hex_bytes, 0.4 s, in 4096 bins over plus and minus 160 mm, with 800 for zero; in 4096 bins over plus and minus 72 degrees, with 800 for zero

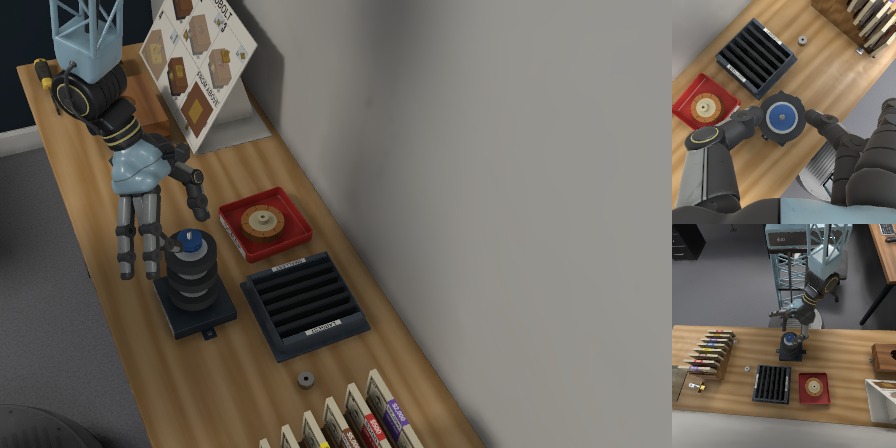R -166 923 818, 49 84 -22, -41 0 -91, 56, tips 0 -41 176, 30 124 158, 0 38 178, -30 124 158. Camera 1944, 7 74 67, 100 -9 0

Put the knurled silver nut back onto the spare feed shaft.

A968A391A82175954DA8D8008028008008008008007FE800800800800
